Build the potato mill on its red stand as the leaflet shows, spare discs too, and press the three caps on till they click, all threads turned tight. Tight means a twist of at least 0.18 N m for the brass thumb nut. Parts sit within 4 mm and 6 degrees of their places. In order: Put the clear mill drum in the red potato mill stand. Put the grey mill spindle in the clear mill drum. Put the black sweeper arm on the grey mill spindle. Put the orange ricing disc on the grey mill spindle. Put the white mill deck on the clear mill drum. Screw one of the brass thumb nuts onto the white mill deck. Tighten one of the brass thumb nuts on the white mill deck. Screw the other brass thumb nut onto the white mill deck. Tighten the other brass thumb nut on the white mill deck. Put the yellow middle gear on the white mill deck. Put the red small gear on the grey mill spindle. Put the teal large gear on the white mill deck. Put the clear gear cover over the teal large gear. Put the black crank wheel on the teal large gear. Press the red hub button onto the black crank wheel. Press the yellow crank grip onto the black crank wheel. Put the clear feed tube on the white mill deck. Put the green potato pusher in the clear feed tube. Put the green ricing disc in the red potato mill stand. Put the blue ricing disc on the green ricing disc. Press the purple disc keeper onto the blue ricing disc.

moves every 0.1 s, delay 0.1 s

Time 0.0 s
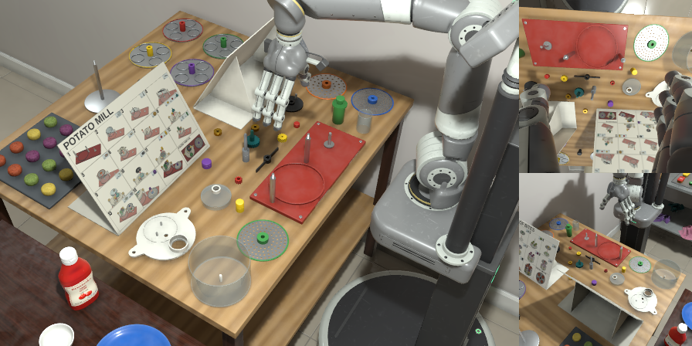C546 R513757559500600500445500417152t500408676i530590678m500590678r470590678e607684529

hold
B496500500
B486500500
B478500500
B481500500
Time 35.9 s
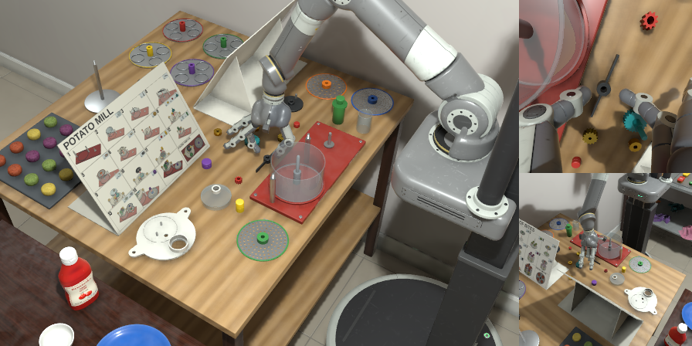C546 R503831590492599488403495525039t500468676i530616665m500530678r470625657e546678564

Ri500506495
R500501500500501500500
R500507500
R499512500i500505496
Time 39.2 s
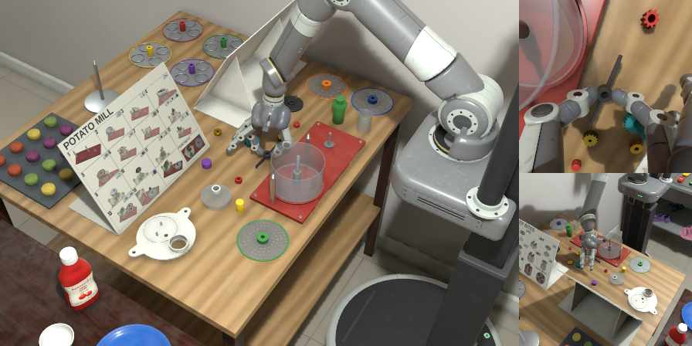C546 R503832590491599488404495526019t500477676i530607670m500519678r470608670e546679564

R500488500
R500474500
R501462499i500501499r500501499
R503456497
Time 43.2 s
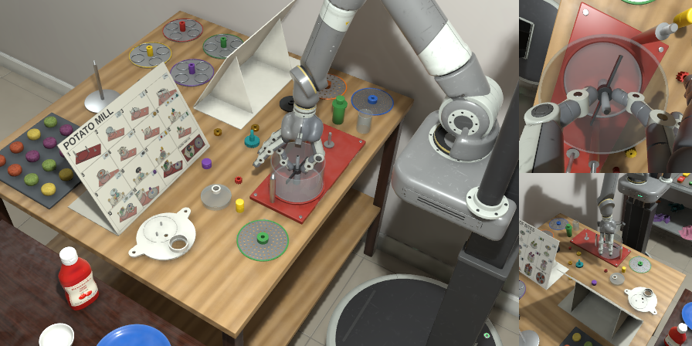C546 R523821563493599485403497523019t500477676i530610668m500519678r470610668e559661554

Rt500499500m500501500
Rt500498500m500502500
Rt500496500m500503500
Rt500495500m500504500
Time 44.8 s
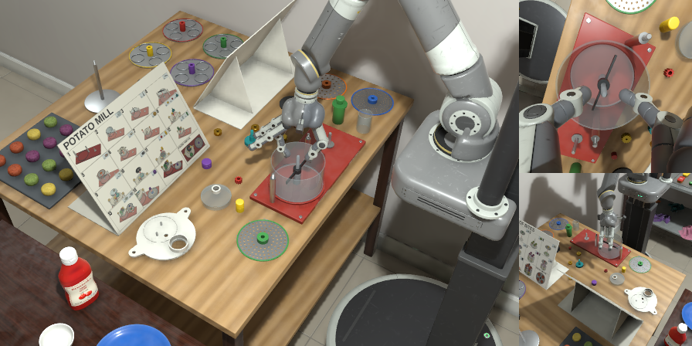C546 R523807563493599485403496523039t500468676i530625657m500530678r470625657e567652546

R500497500
hold
hold
hold
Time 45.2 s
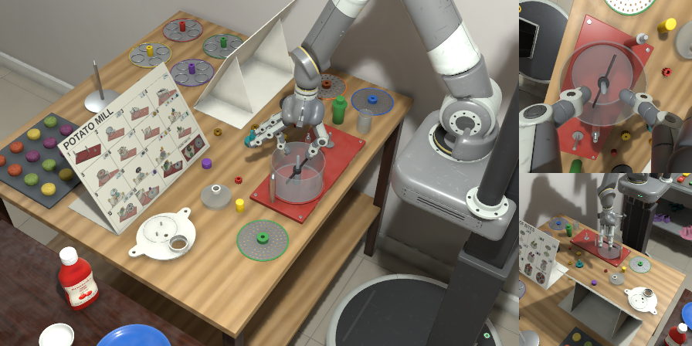C546 R523806563493599485403497523039t500468676i530625657m500530678r470625657e568652545

Rt500491503m500509503
Rt500472506m500528505
Rt500453503m500545502
Rt500450497m500545498
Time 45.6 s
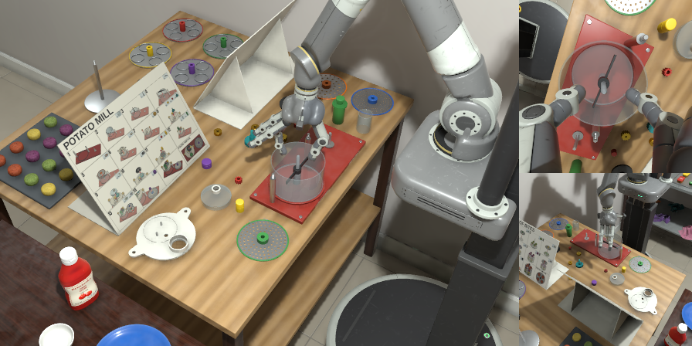C546 R523806563493599485403497523088t500445682i530625657m500556683r470625657e568652545

Rt500465495m500535495
hold
Rt500489496
Rm500502499
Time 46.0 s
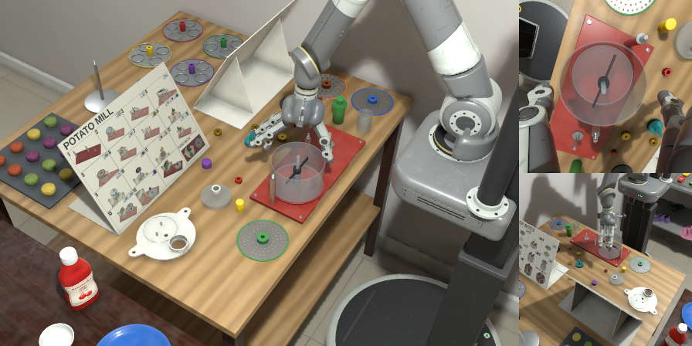C546 R523806563493599485403497523152t500410677i530625657m500590679r470625657e568652545

R500498500t500501498m500496499
R501490504t500511500m500488500
R503483508t500512500e510492492
R505488516501500500500t500511500m500489500
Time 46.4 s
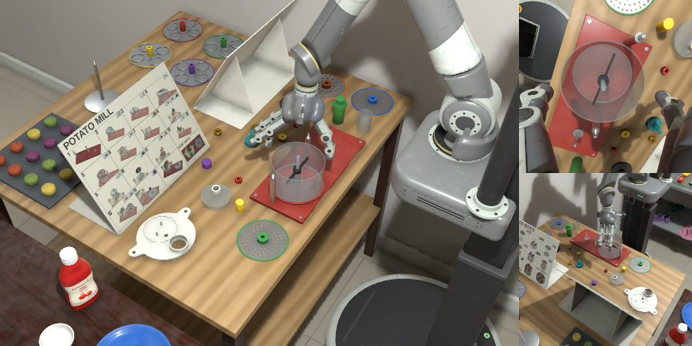C546 R524802565493599485403497523139t500417676i530625657m500580679r470625657e570650543

R505497522t500508499m500490499
R505503526501500500500t500507499m500490499
R506503526t500506500m500489500
R507503525501500499500t500507500m500488500
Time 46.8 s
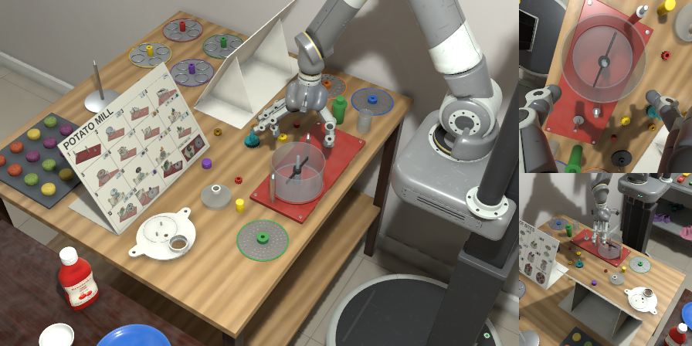C546 R526802576493599487403496523118t500426676i530625657m500567678r470625657e571651547

R507503525t500507500m500488500
R506503526502500500500t500508500m500488500
R506503526t500509500m500488500
R507503525501500500500t500509500m500488496
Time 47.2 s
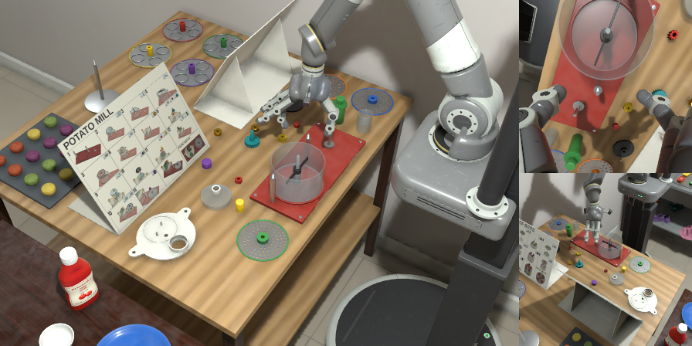C546 R530803587493599489403496523095t500434676i530625657m500552678r470625657e570653553

R506503524t500509500m500488491
R505503525501500500500t500509500m500487484
R507503525502500500500t500510500m500488486
R507503525t500510500m500496493
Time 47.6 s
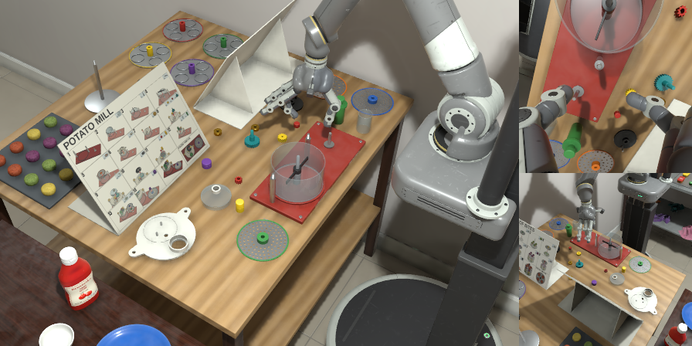C546 R533805599494599490403496523067t500444676i530625657m500535663r470625657e570655558

R506503525501500500500t500511494m500497497
R506503526502500499500t500512489m500498499
R506503525t500512484m500497499
R506503525t500512486
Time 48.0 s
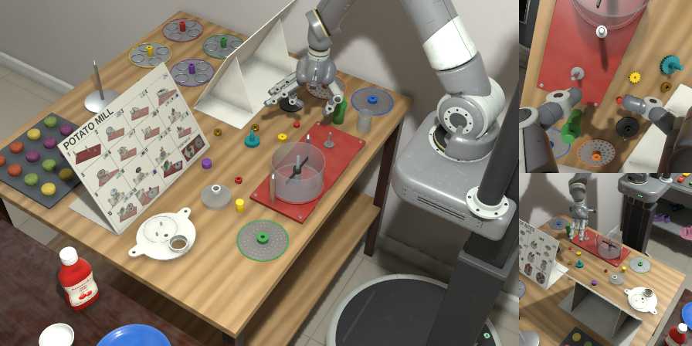C546 R536806610494599491403497522049t500459666i530625657m500532660r470625657e569658564

R507503526501501500500t500505498i500499501m500496499r500498502
R507503526t500496504i500500499m500499500r500501500
R506503525502500500500t500498500
R506503525t500501496i500501499m500501500
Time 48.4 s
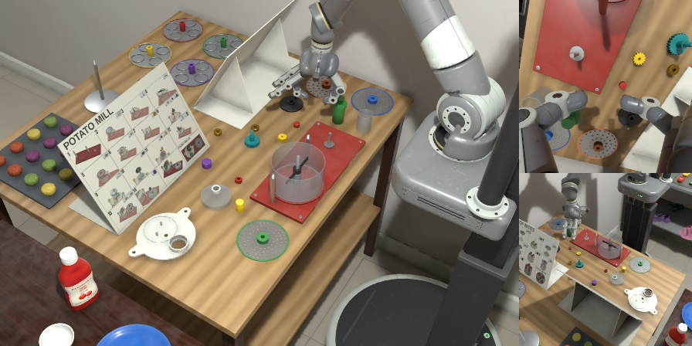C546 R539807621495600493403496523044t500462663i530622660m500529660r470625657e569662570

R507503525t500504495m500501500e498509511
R506503525501500500500t500504498
R505503525502500500500t500500501i500503498m500498499r500499500
R507503525t500501500i500503497m500501500r500500499
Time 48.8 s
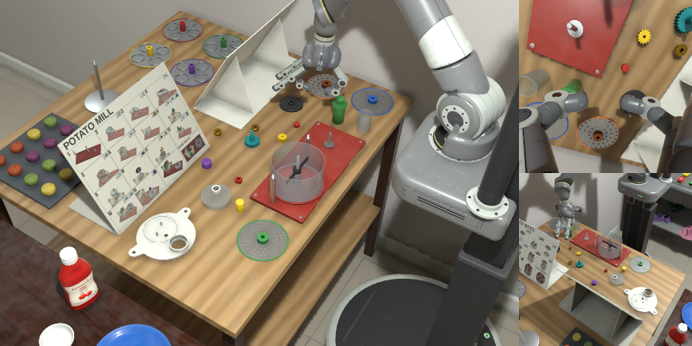C546 R541809633495600494403496523041t500466658i530623659m500530660r470624658e569666575

R507503525t500501499i500502498m500501500r500502498
R506504525502500500500t500502499
R506503525
R507503525
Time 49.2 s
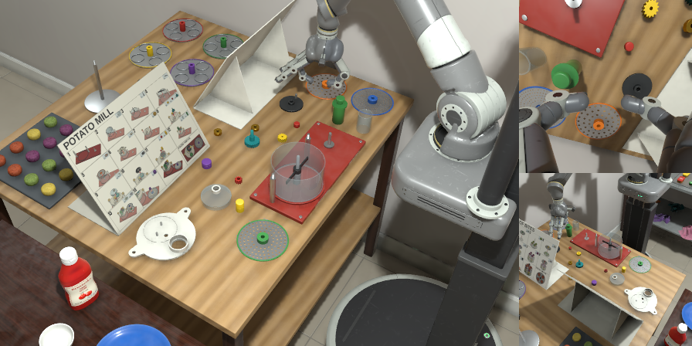C546 R545810644495600496403496523040t500467658i530625657m500531660r470622659e570671581

R507503525501500500500
R506503526502500500500
R505503525
R506503525
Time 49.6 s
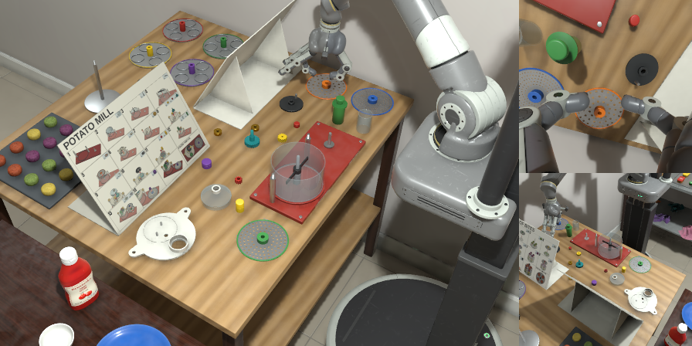C546 R547812655495600497403496523040t500467658i530625657m500531660r470623659e571676587

R507503525502500500500
R507503526
R506503525
R506505525501500500500
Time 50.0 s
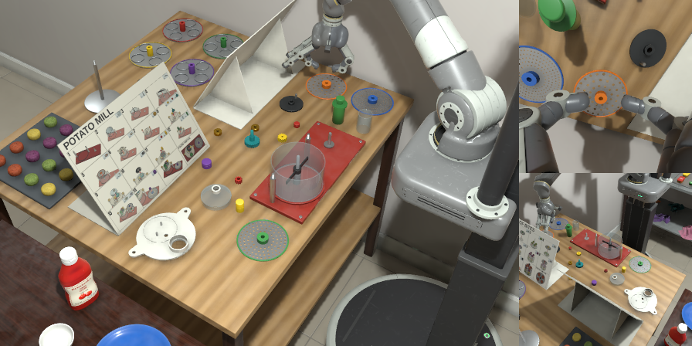C546 R551813667495600499403496522040t500467658i530625657m500531660r470623659e573682593

R506507524502500500500
R505511521
R505515519
R504521514501501500500
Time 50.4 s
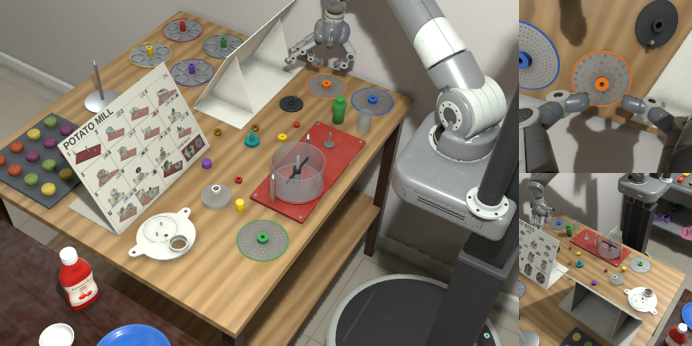C546 R553818677495600500403496522040t500467658i530625657m500531660r470623659e574690599

R502524510
R501525505501500500500e496519507
R500525502
R500525500
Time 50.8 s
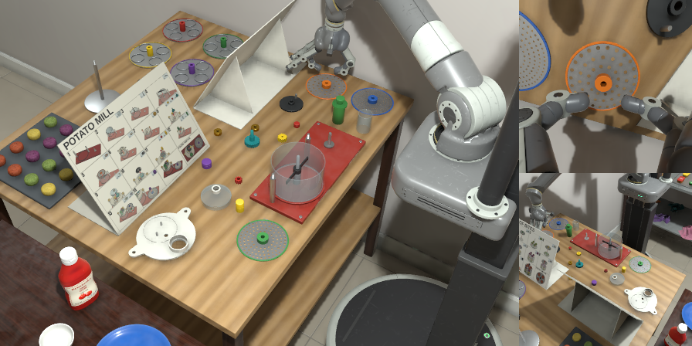C546 R554829680496600500403496523040t500467658i530625657m500531660r470623659e573699603

R500522500
R500513500
hold
hold
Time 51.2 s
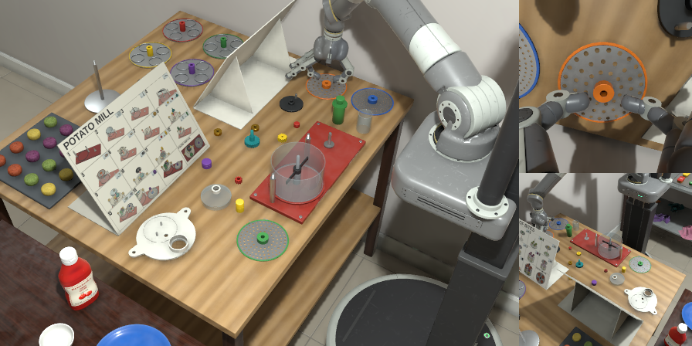C546 R554836680496600501403496523040t500467658i530625657m500531660r470623659e573703605

hold
R500507500
R499513501
R499514501
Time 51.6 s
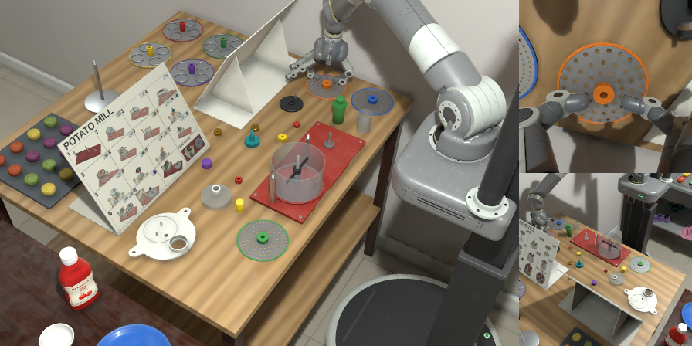C546 R554839680496600501403496523040t500467658i530625657m500531660r470623659e573705606

R500512500
R500507499
R500501500
hold
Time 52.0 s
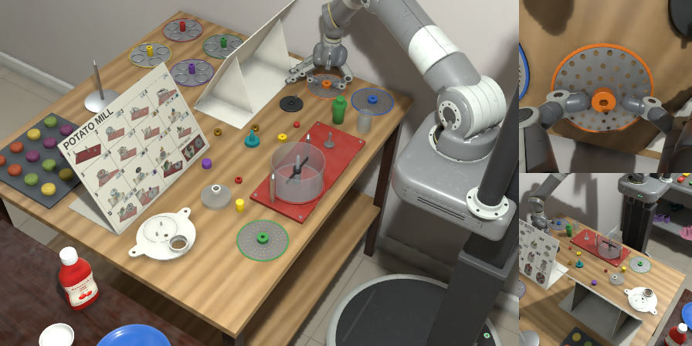C546 R554842680496600501403496523040t500467657i530625657m500531660r470623659e573708606

hold
Rt500505500m500495500r500502498
hold
Rm500495500
Rt500503500m500495500
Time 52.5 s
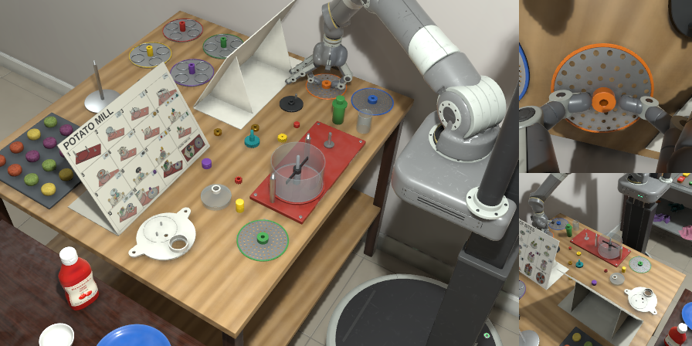C546 R554842680496600501403496523032t500471658i530625657m500526660r470622659e573708606

Rt500498500m500495500
Rm500495500
Rm500495500
Rt500501500i500499501m500498499r500502498
Rt500504499i500494505m500496498r500499500
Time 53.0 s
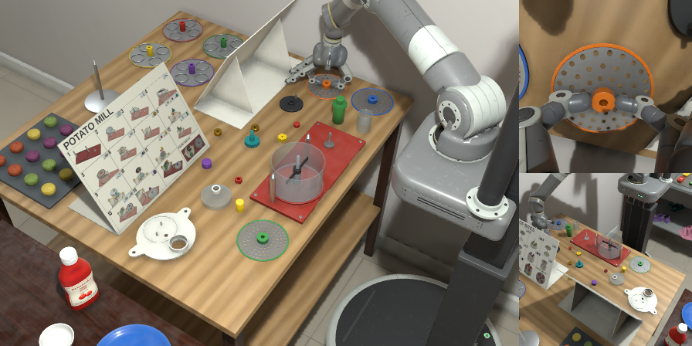C546 R554842680496600501403496523028t500470658i530625657m500521660r470622660e573708606

Rt500506498i500493506m500494496r500495504
Ri500493506m500494497r500493506
Rt500506499i500492506m500493497r500494504
R500497500i500492506r500495503
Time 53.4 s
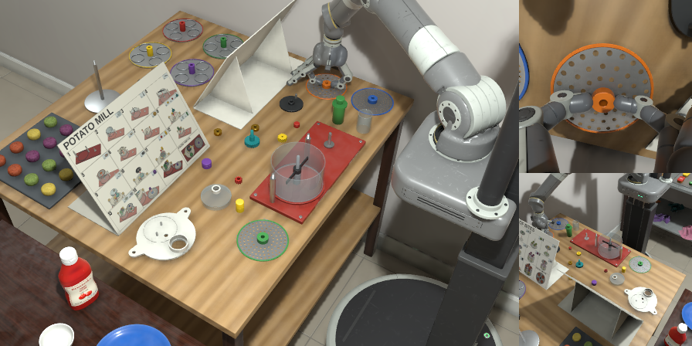C546 R554842680496600501403496523025t500472657i530618663m500521659r470614666e573708606

R500493500i500492506r500495503
R500489500i500492505m500492497r500492505
R500488500i500492505r500492505
R500491500
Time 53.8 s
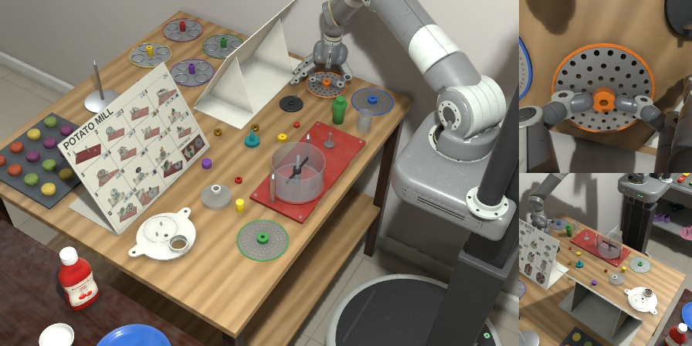C546 R554838680495600501403495523025t500473658i530607670m500521660r470607671e573705605

R500496500i500494503r500495503
hold
Ri500496502
R500499500i500495502
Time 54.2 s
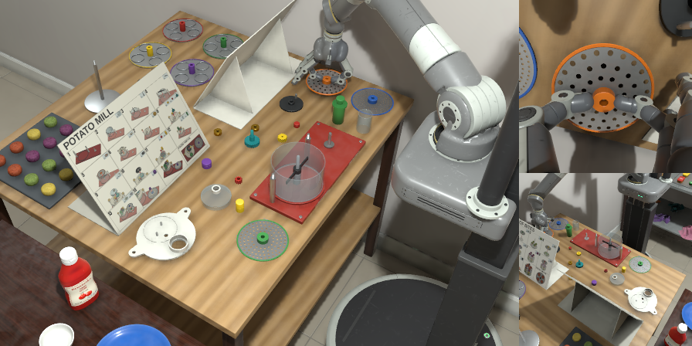C546 R554837680496600501403496523025t500473658i530600674m500521660r470600674e573704605

R500491500
R500478500
R499465495t500505498i500498501
R497456487500499500500
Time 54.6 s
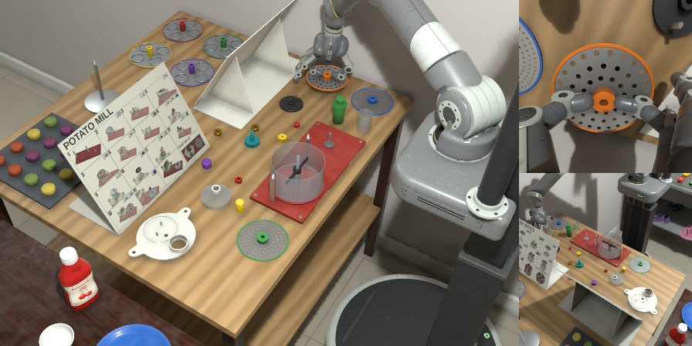C546 R554828679495600501403495523025t500473658i530596676m500521660r470600675e573697603

R494458475500494500500
R491469462499486499500e497461474
R489481453499481499500e497466474
R487489449499480499500e499469475
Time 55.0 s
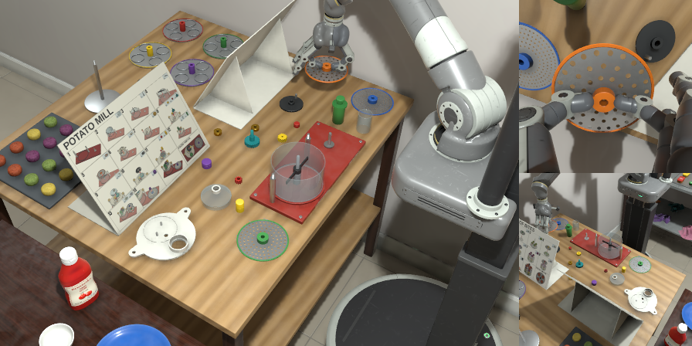C546 R550814664495600501400495504025t500473658i530595676m500521660r470600675e573679592

R487492448499480499500e500473476
R488492448499479500500e501475476
R488493448500480499500e501477476
R487493449500480499500e501479477
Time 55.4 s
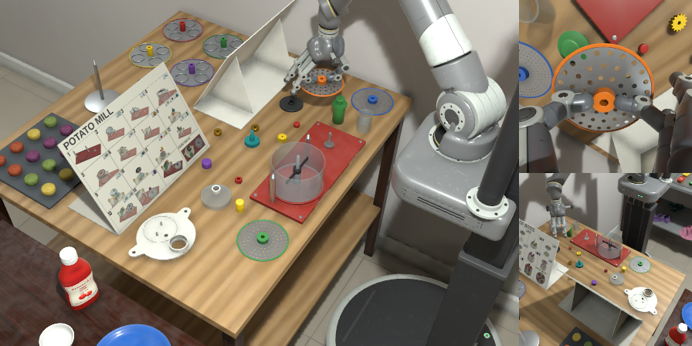C546 R544810641496600500404496473025t500473658i530595676m500521660r470600675e574668581

R487493449499480499500e501481477
R488493449499480500500e501482477
R488492448499480500500e501483476
R488492448499480499500e502484476
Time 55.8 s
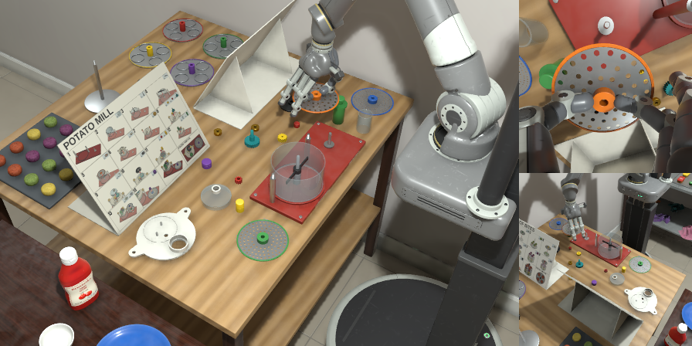C546 R538807618496600499417496444025t500473658i530595676m500521660r470600675e574659570

R487493448500480499500
R487493449500480500500
R488492449499480500500
R488492449499480499500
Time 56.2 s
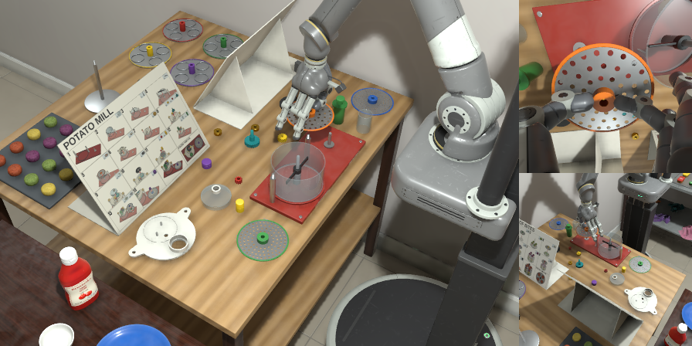C546 R532804595497600498439497421025t500473658i530595676m500521660r470600675e575653559

R488493449500481499500
R487493448500481500500
R488494450499481500500
R489497454499482500500
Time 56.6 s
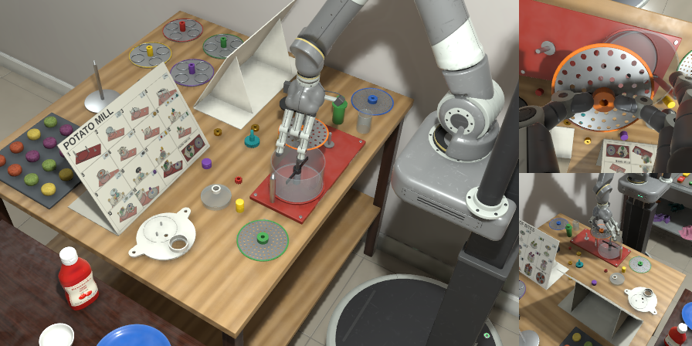C546 R526801572499600498466497406025t500473658i530595676m500521660r470600675e575649549

R492505465500487500500
R496514483500494500500
R499517496
R500513501
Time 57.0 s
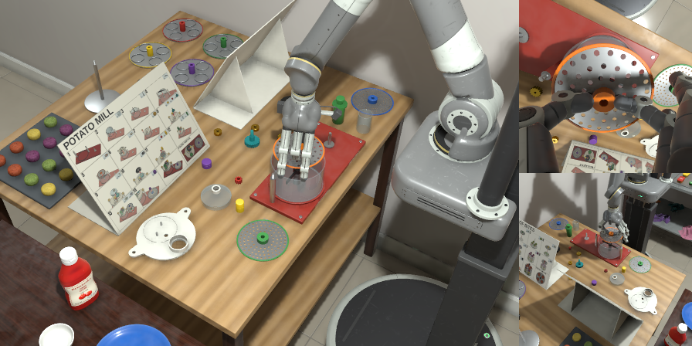C546 R524806562499600498477498403025t500473658i530595676m500521660r470600675e571651548

R500507501
R500503500
hold
hold
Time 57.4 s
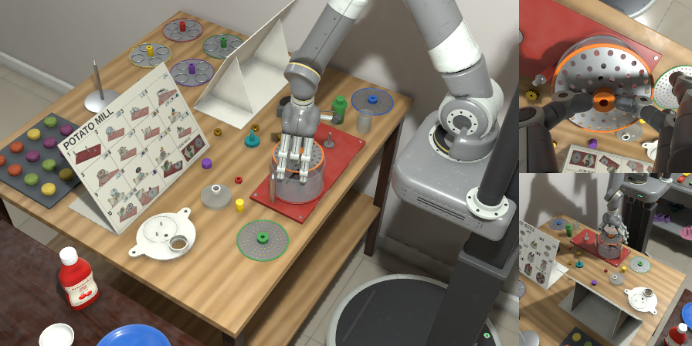C546 R523808562499600497477497403025t500473658i530595676m500521660r470600675e569652549

hold
R501502500
R501505500
R500506501
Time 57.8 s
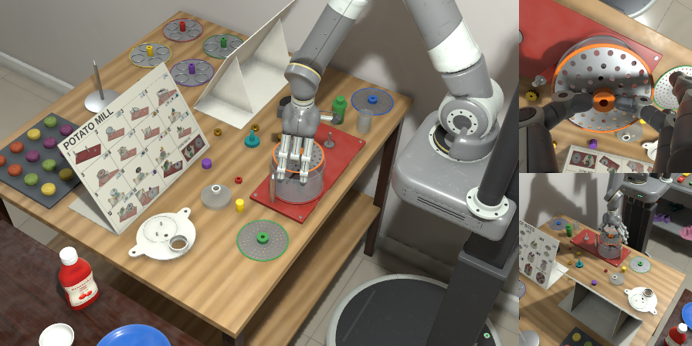C546 R524809562499600497477497403025t500473658i530595676m500521660r470600675e568653549

R500506501
Rt500505497m500493497
hold
hold
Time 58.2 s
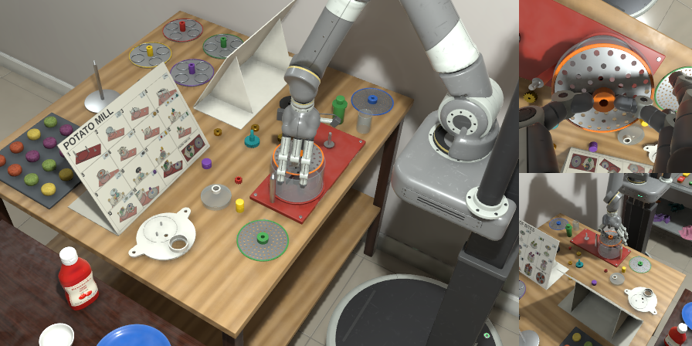C546 R524811563499600497477497403025t500473657i530595676m500521660r470600675e567654550

R500507499
R500514500
R500516500
R500515500
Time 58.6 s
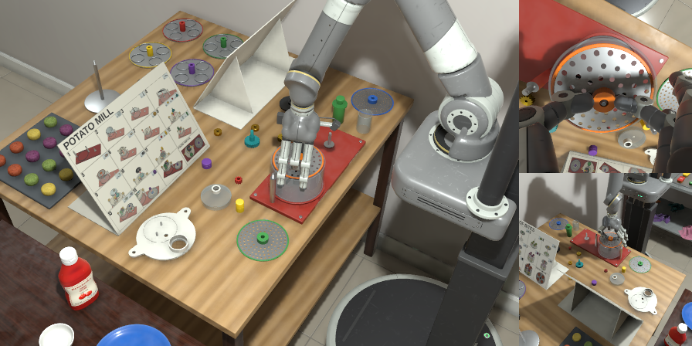C546 R524816563499600497477497403025t500473657i530595676m500521660r470600675e563657552

R500515500
R500513500
R500508500
R500502500500500501500
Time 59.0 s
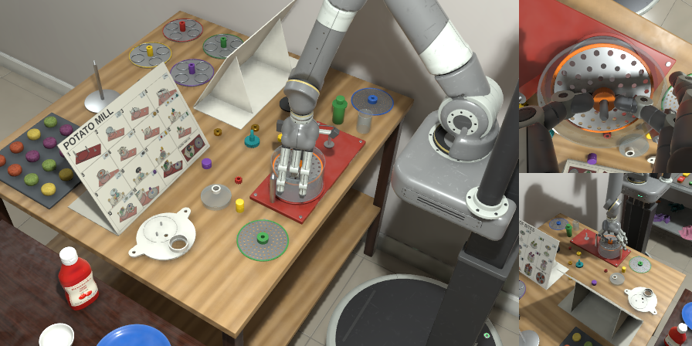C546 R524822563499600497477497403025t500473657i530595676m500521660r470600675e559660554

hold
hold
Rt500504498m500494498
Rt500501500m500498500
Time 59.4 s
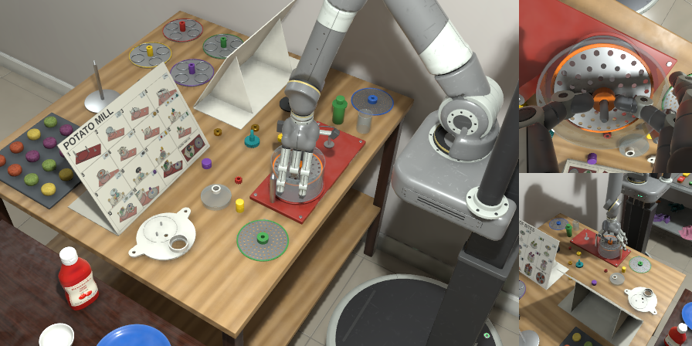C546 R524822563498600497477497403025t500473657i530595676m500521660r470600675e559660554

Rt500499500m500501500
Rt500498500m500502500
Rt500497499m500503499
Rt500496500m500504499
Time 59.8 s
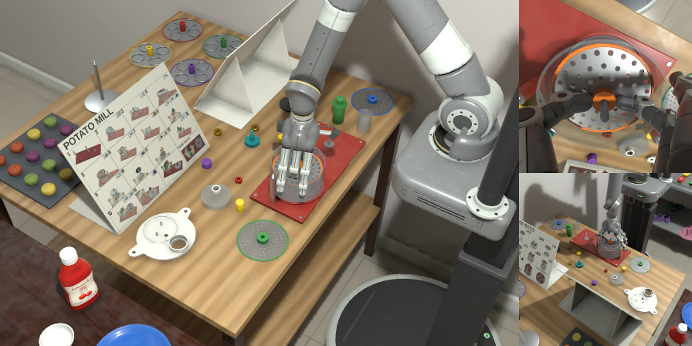C546 R524821563498600497477497403029t500471657i530595676m500523660r470600675e559660554

hold
Rt500499500i500507497m500503500r500506497
Ri500517491r500514491
Rt500501500i500519489
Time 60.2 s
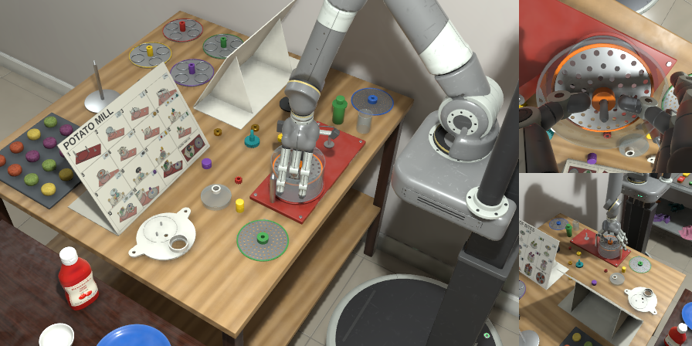C546 R524821562498600497477497403035t500469657i530602673m500527660r470606671e559660554

R500498500t500501501i500516490r500509493
R500489500i500512491m500501500r500511491e506493494
R501479500i500510492r500511491e514486491
R501473500i500507494e520483490
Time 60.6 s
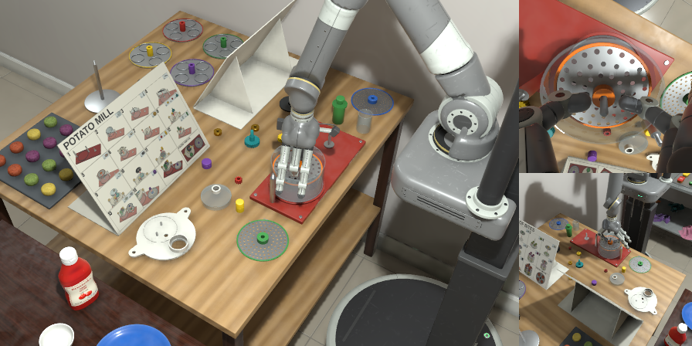C546 R524817562498600497477497403035t500469658i530620661m500528660r470620661e563657552

R501471500
R500473500r500502498
R499478500i500501499
R499488500
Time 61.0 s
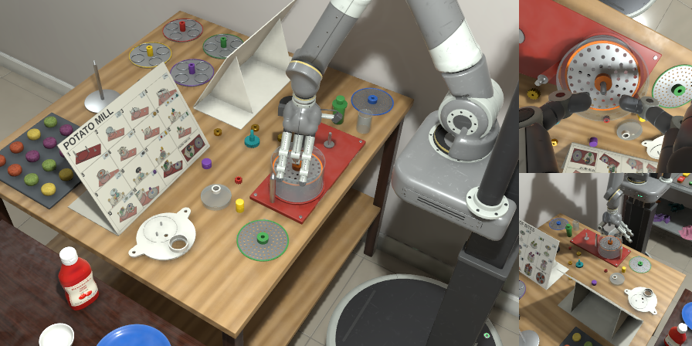C546 R524805562498600497477497403035t500470658i530623658m500528660r470624657e572650547

hold
Ri500502498
hold
Rm500500501
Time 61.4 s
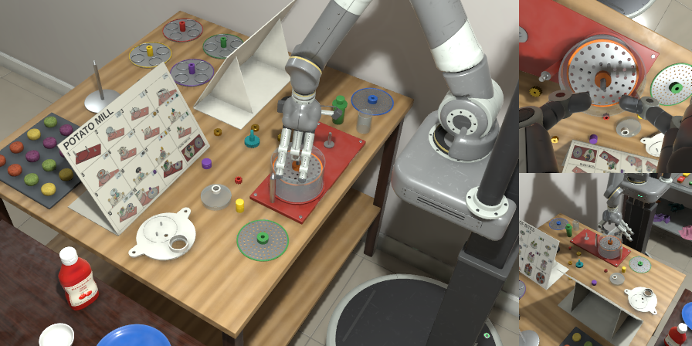C546 R524804562498600497477497403035t500470658i530623659m500528660r470624657e572650547

Rt500493507m500507507
Rt500476517i500503497m500526517
Rt500456520m500548518
Rt500448511m500552510
Rt500464503
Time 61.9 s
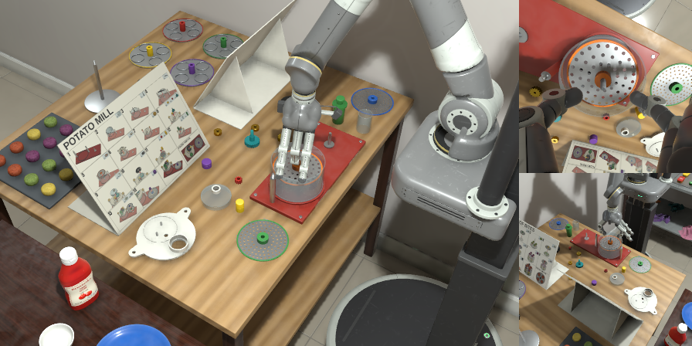C546 R524804562498600497477497403102t500439678i530622659m500565680r470624657e572650547

Rt500480498m500516498
Rt500490498
Rt500494498
R499499499t500502499i500502498m500497500
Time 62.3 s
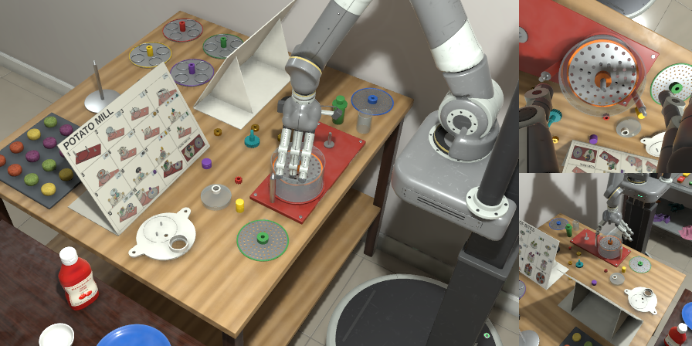C546 R524804562498600497477497403152t500409677i530622659m500590678r470624657e572650547

R493497495500498500500t500511499m500489499
R486497491500496500500m500489499
R482500487500495500500t500510499m500490499
R480504485500495500500t500508500m500488500
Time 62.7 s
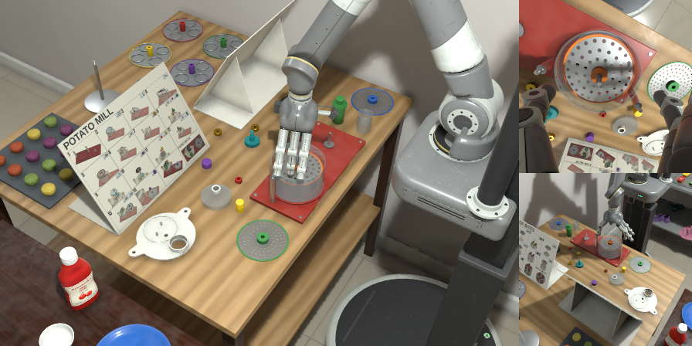C546 R520803560498600497481497402137t500419676i530621660m500579678r470624657e570651546

R479506485500495500500t500507500m500487500
R478506486500495500500t500506500m500488500
R479505485500494500500t500507499m500488500
R479505485500494500500t500507499m500488500
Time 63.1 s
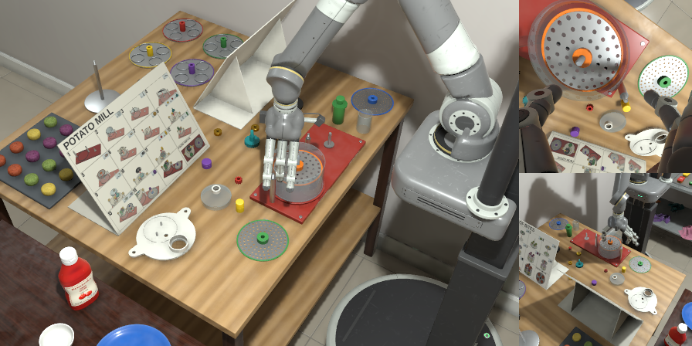C546 R510806553499600497489497401114t500427676i530621660m500564678r470624657e563654544

R479505485500495500500t500508499m500488500
R479505485500495500500t500509500m500488500
R479506486500494500500t500509500m500489500
R479506486499494501500t500510500m500495500
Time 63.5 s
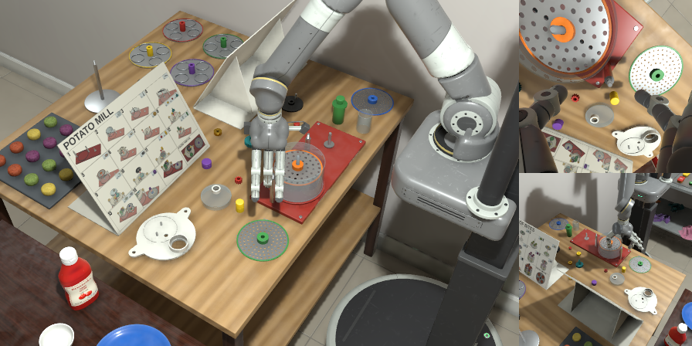C546 R500808547500600497498497400091t500436676i530621660m500550678r470624657e556659543

R479505485499495501500t500510500m500496500
R480505485500495500500t500510500
R479505485500494500500t500510500e486510491
R479506485500494501500t500501500m500497500
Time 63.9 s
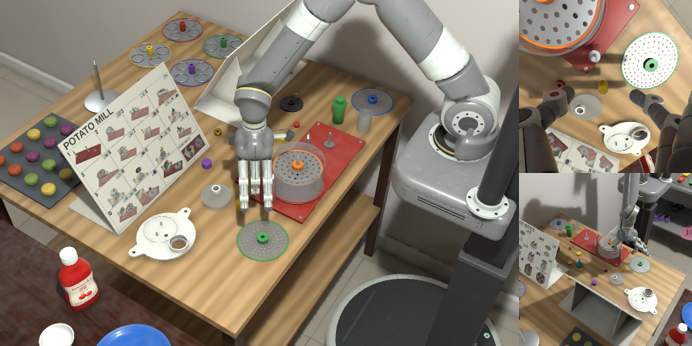C546 R491811540500600497506497400075t500447676i530621660m500545678r470624657e550664540

R479505485500495501500t500503500i500501499m500492499r500497503
R479505486500495500500t500501500i500503497m500499500r500501500
R479505486500494500500t500505500i500503497m500496500r500499501
R479506485500494501500t500503500i500504496m500504501r500501499
